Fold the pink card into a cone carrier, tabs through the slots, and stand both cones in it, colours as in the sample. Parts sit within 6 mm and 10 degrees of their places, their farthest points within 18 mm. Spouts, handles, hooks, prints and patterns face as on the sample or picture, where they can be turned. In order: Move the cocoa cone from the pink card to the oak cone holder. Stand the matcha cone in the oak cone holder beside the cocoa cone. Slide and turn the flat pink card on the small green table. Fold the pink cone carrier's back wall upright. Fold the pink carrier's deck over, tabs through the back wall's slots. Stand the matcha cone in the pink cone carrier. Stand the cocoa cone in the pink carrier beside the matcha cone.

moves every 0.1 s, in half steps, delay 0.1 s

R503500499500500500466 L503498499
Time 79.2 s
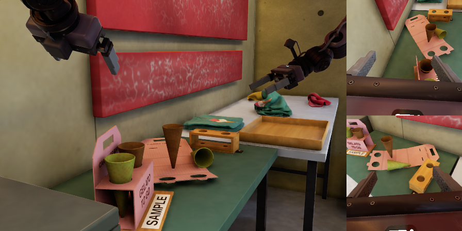C511 R566530510410541484483501598110e673439527 L458504412506554584595523479110e514422324

R494500494501502498500
R482504488500504496500
R461508476499508493500
R440514464500514488500
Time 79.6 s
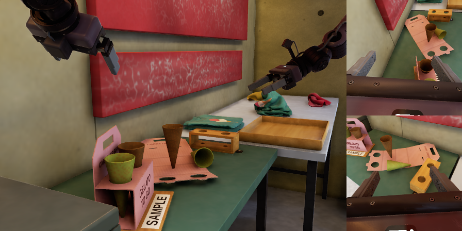C511 R561531507411544487486501599084e672443525 L458504412506554584595523479110e514422324

R424518455499516486500
R419520452499516486500
R417520452500518484500
R418520450500518484500
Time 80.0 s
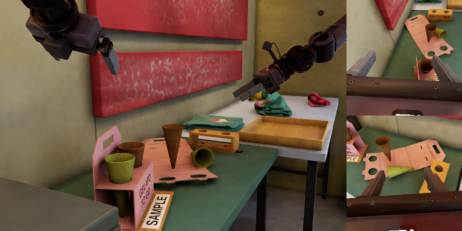C511 R543535497416554498499503600076e666461516 L458504412506554584595523479110e514422324

R420518451500518484500
R420520451500518484500
R419520452500518484500
R420520451498518483500e403556448
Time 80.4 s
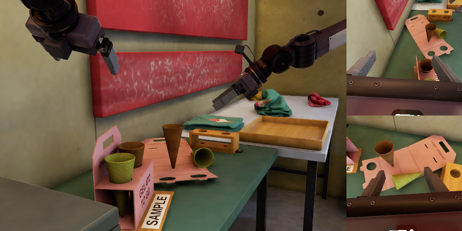C511 R524540486423563509513502599076e650478502 L458504412506554584595523479110e514422324

R423518450498516483500e388538472
R425516454500516484500e383526480
R440514464500514488500e400514486
R461508476499510493500e432506487
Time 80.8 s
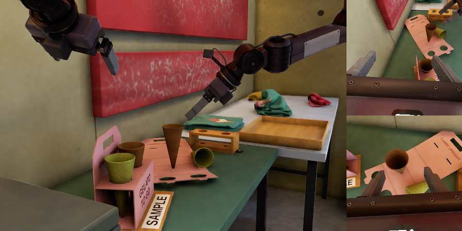C511 R508544476433572517525501597076e627484497 L458504412506554584595523479110e514422324

R482502488500506496500e463502488
hold
hold
R503500502
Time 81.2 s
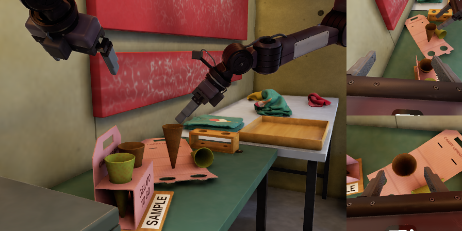C511 R505545474435573519528500596076e623484496 L458504412506554584595523479110e514421324

R502500501500500500497
R497504501500500500496
R492510502
R483520506
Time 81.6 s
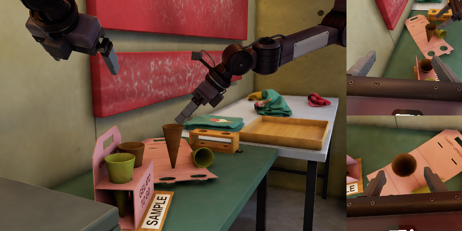C511 R504545474435573519528500596076e622484496 L458504412506554584595523479110e514422324

R476528510
R475530509499500502497
R475530509
R480524507500500500497
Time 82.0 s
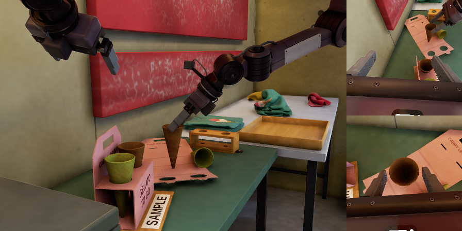C511 R498553476434573519528500596069e616485493 L458504412506554584595523479110e514422324

R484518505
R491512504500500500497
hold
R503498502500500500497
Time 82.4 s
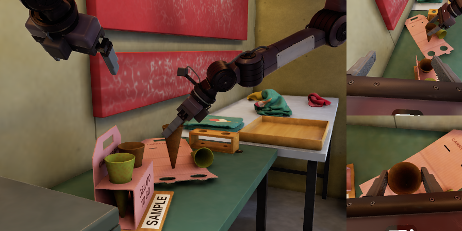C511 R495556477435573519528500596063e612484491 L458504412506554584595523479110e514421324

hold
R504498500500500500497
hold
hold
R502500501500500500496
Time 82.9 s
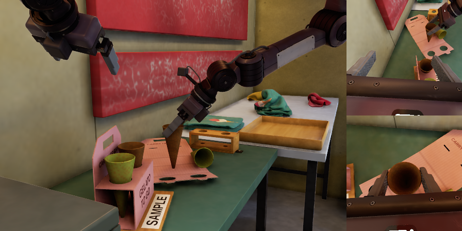C511 R495556477435573519528500596059e612484491 L458504412506554584595523479110e514421324

R502500501500500500509
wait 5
R512490500
R520480504499496502500
R523474529499490502500
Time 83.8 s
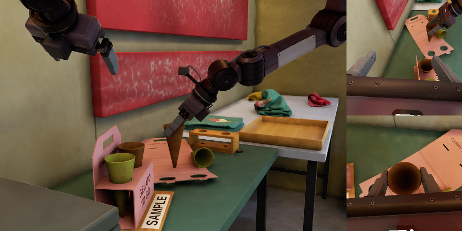C511 R497554477434573518527500596059e615484493 L458504412506554584595523479110e514422324

R528474557500484500500
R531472572500480500500e547486551
R532472578500478500500e547482551
R534472579500478500500
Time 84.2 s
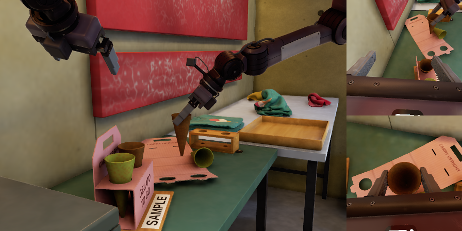C511 R503548492433573509513500599059e626481504 L458504412506554584595523479110e514422324

R534470579499478502500
R534470579499478502500
R534472579500478500500
R536474580500476500500
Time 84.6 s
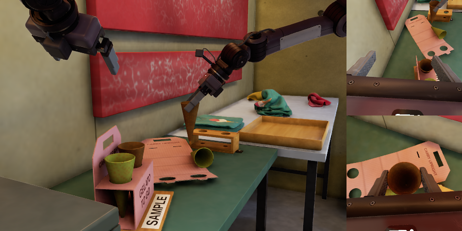C511 R510542509432573498496500600059e633474517 L458504412506554584595523479110e514422324

R539476579500476500500
R541484573500480500500e513468535
R537490564500482500500e509474525
R529494546500486500500
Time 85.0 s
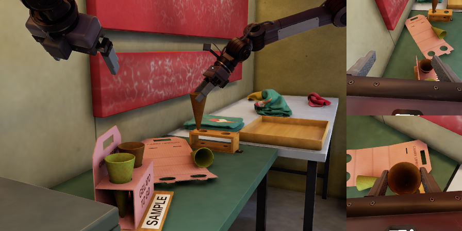C511 R518538525433573486480500598059e637466525 L458504412506554584595523479110e514421324

R521496532500490500500
R512496516
hold
hold
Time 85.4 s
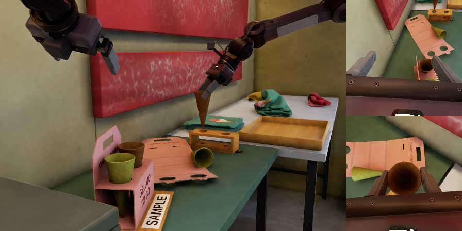C511 R521538529434573484475500597059e638464527 L458504412506554584595523479110e514421324

hold
hold
R503500499
hold
R505498498
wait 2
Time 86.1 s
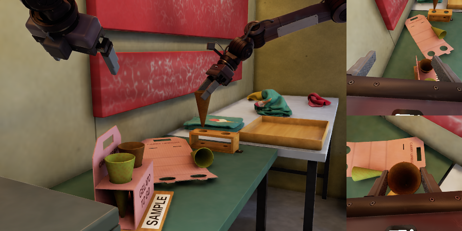C511 R521538529434573484475500597059e638464527 L458504412506554584595523479110e514421324

R502500501
R502502501
R502512501
R502526501
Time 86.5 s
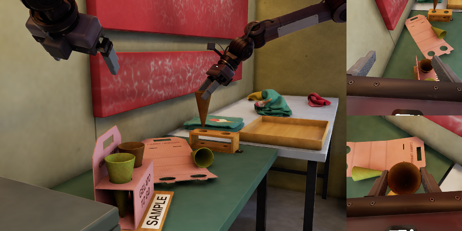C511 R521539529434573484476500597059e638464527 L458504412506554584595523479110e514421324

R502544501
R502556501501500498500
R503550499
R502536501
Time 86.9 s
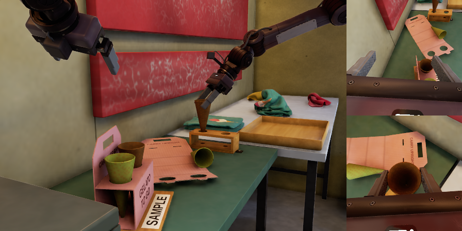C511 R521549529434574484475500597059e634467525 L458504412506554584595523479110e514421324

R503526499
R503518502500500500510
R504510500
hold
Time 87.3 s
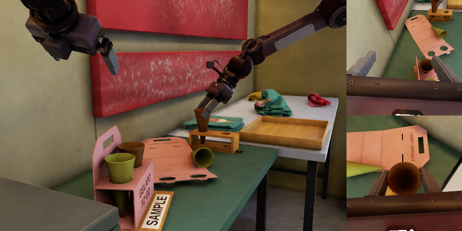C511 R521554529434574484475500597059e632468524 L458504412506554584595523479110e514421324

hold
hold
hold
hold
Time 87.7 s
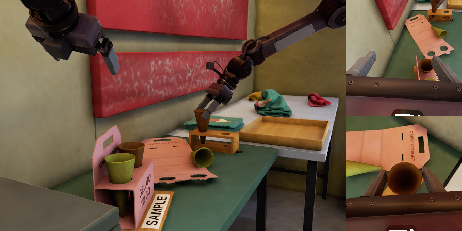C511 R521555529434574484475500597069e632469524 L458504412506554584595523479110e514421324

hold
R503496502
R510488503
R520478504499500502507
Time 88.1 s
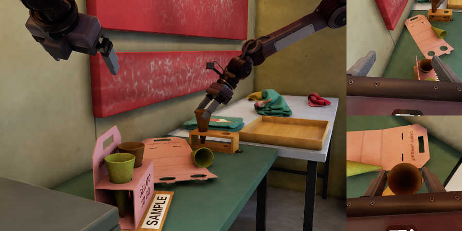C511 R521554529434574484475500597069e633468524 L458504412506554584595523479110e514421324

R529464505500502500500
R532452504500508500500
R507446483497526496500e533498493
R478448462494544490500e511520476
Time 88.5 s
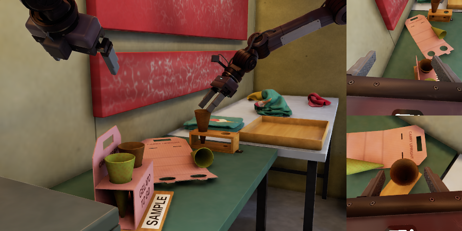C511 R526547530434574485478500598076e640465526 L458504412506554584595523479110e514421324

R463458443492554489500
R465476432494558490500
R476502427494558490500
R492524424494556490500
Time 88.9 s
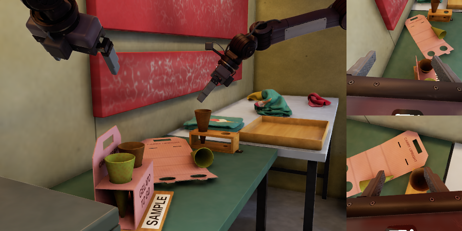C511 R519539517439579509522505597076e638474516 L458504412506554584595523479110e514422324

R504538427492556489500
R510546425492556489500
R510550425495556488500
R510550425495556488500
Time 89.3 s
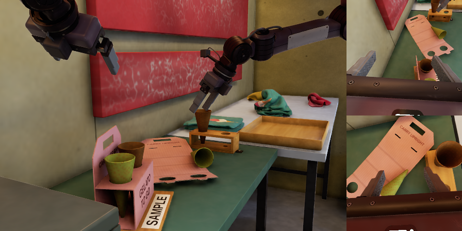C511 R519548500455585527561507579076e628481504 L458504412506554584595523479110e514422324

R510548425494554490500
R510548425494554490500
R509546430494552490500
R511540435494548490500
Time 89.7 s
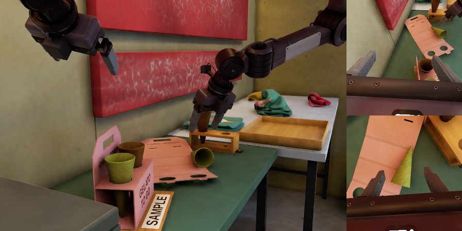C511 R520558485474589537586504552076e615484495 L458504412506554584595523479110e514422324

R509528450495536493500
R506518469497522496500
R505508487498510499500
hold
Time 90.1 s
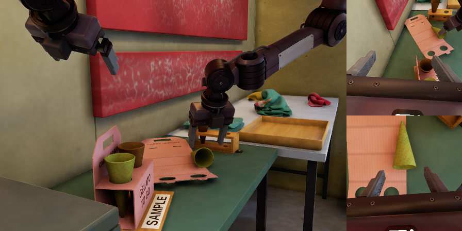C511 R522565474490591540597500525076e605484482 L458504412506554584595523479110e514421324

R503500502500500500500
R503500502
hold
R502500501500500500497
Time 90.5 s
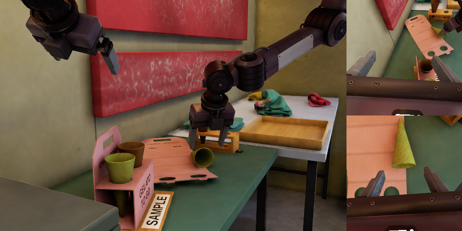C511 R522565474490591540597500524076e605484482 L458504412506554584595523479110e514421324

R500508504
R500516509
R501528514
R499538518497500501497
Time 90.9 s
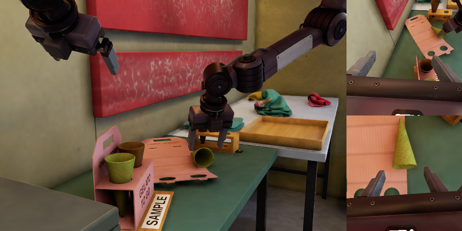C511 R521568475491591540597499524073e604484481 L458504412506554584595523479110e514421324

R499538518
R498534515500500500497
R499528513
R500520509500500500497
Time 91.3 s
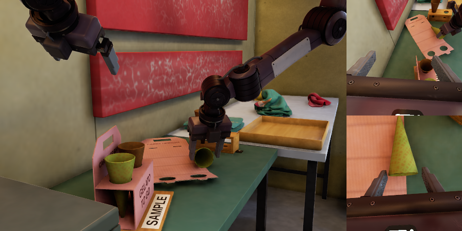C511 R521576479491592539597499524067e601483478 L458504412506554584595523479110e514421324

R502510505
R502500501499500502497
R503498502
R503500502500500500497
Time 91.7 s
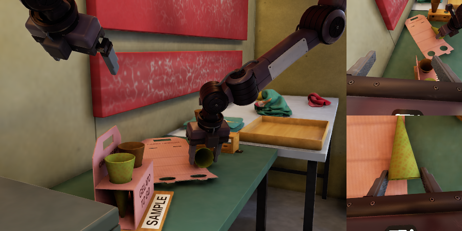C511 R520579479491592539597500524061e601483477 L458504412506554584595523479110e514421324

hold
R503498499500500500497
hold
hold
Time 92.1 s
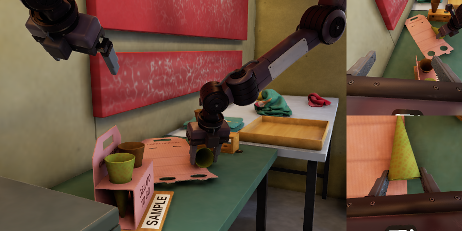C511 R520579479491592539597499524058e601483477 L458504412506554584595523479110e514421324

R502498501500500500496
R502498501500500500509
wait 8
R503496502
hold
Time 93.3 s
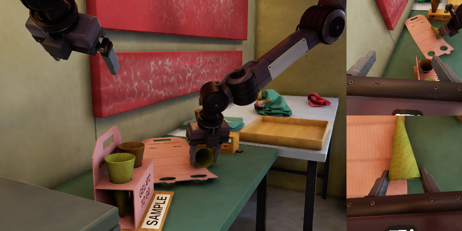C511 R520579480491592539597499524058e600483477 L458504412506554584595523479110e514421324

hold
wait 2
Re496496516
Re491494532
Re489492535
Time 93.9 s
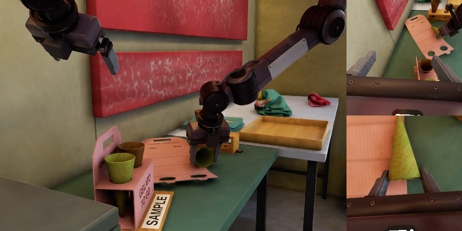C511 R520578479491592539597499524058e600483481 L458504412506554584595523479110e514421324

Re485490531
R502498501499500502500e482488529
Re477486524
Re473484519
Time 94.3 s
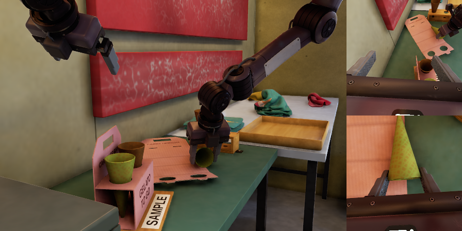C511 R520578480490591539597500524058e598481487 L458504412506554584595523479110e514421324

Re469482515
Re466482511
R503494499e474484510
R506482497497502501500e491494511
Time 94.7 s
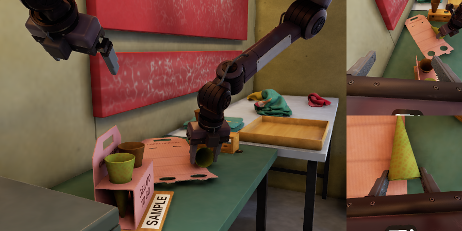C511 R520578480490591539597500525058e592477492 L458504412506554584595523479110e514421324

R507470495494508503500
R510464499486516508500
R509460505480520512500
R509458509477522512500
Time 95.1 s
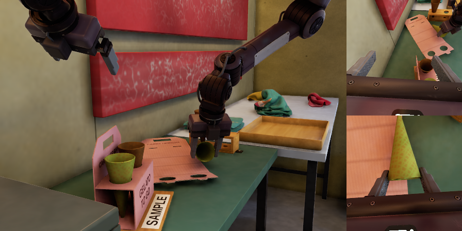C511 R521573479489593535598504518058e596477496 L458504412506554584595523479110e514421324

R507458508476524514500
R507458508476524514500
R507458508479522513500
R506458510479522513500
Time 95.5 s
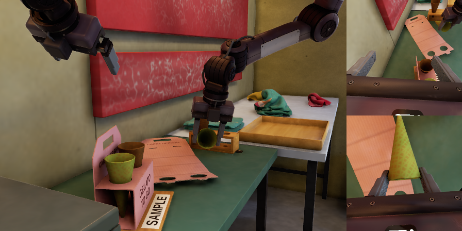C511 R522564481484597520599516499058e609480501 L458504412506554584595523479110e514421324

R506458510476522514500
R508458511476524514500
R510458515478524515500
R511460517479522513500
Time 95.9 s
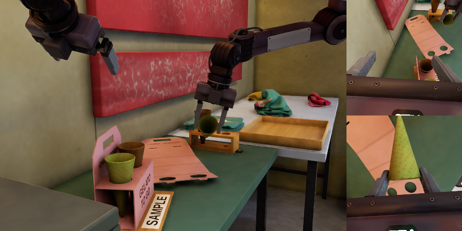C511 R523554483477597506595524478058e620482500 L458504412506554584595523479110e514421324

R512462520477522512500
R510464519476524514500e534504489
R512468523478524515500
R515472527479522513500
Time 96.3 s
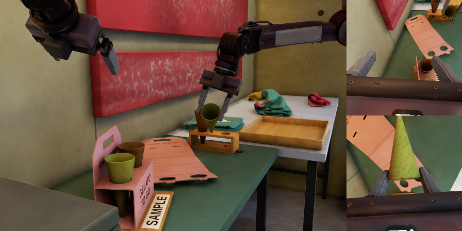C511 R525546487466594494586528458058e629484497 L458504412506554584595523479110e514422324

R517476530477522512500
R518478533476522514500
R519482536478522515500
R519486536478522515500
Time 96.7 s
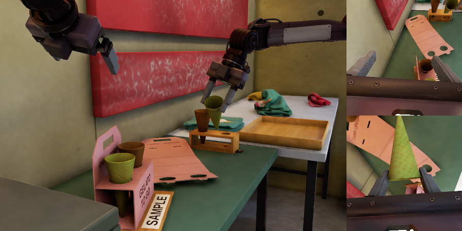C511 R529540495454587484572527437058e640484495 L458504412506554584595523479110e514422324

R519488536477524512500
R518492538477524512500
R520494538478522515500
R522496539478522515500
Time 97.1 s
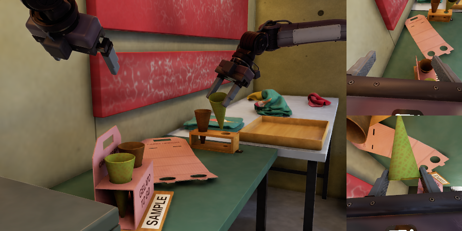C511 R533538503442579479557521421058e646483492 L458504412506554584595523479110e514422324

R520496538476524514500
R520494538477524512500
R520496538479522513500
R520496538478522515500
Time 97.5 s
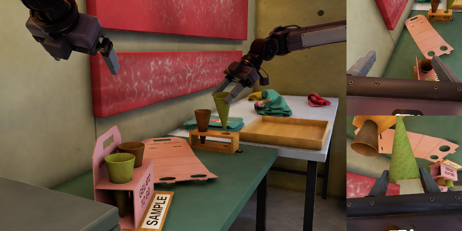C511 R537537511430568478540512409058e651482490 L458504412506554584595523479110e514422324

R519496536479522513500e503502483
R515496531483518511500e499504486
R511498522489512508500e497502494
R508498511
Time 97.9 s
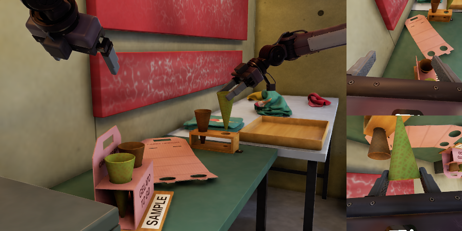C511 R540537519421558480526501403058e652482487 L458504412506554584595523479110e514422324

hold
R503498499500500500500
hold
R502504501
R502518501499500502500
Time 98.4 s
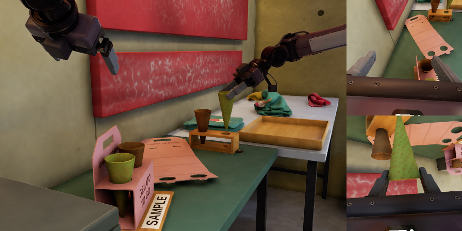C511 R540536519421558480525500403058e652482486 L458504412506554584595523479110e514422324

R500534500
R501548498497500501500
R501554498497500501500
R502544501
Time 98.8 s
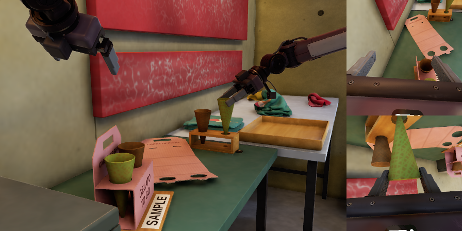C511 R540543519420557479525499403058e650483487 L458504412506554584595523479110e514422324

R503534499
R503526499
R503516499500500500511
R504508500
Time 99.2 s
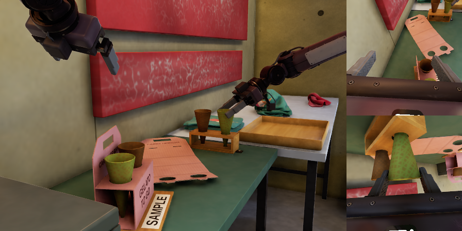C511 R540552519420556479525499403058e646483488 L458504412506554584595523479110e514422324

hold
hold
R502498501
hold
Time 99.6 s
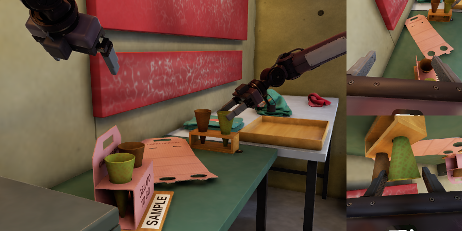C511 R540553519420556479525499403069e646483488 L458504412506554584595523479110e514422324

hold
hold
R512492502
R525484505
R538474510
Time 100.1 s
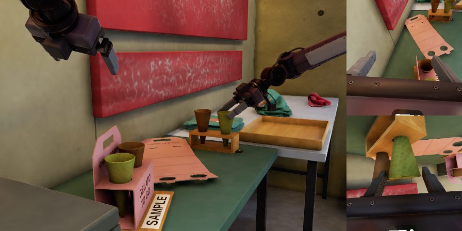C511 R541552519420557479525499403069e647483488 L458504412506554584595523479110e514422324

R550466514
R556462515
R554462514499500502500
R544470511
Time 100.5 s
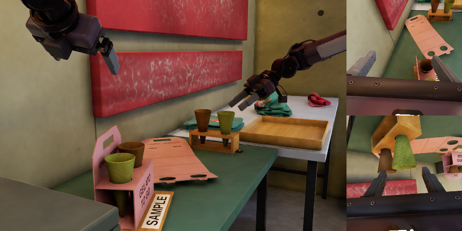C511 R553543523420556479525499403069e658479488 L458504412506554584595523479110e514422324

R530482508e515494494
R516490504
hold
hold
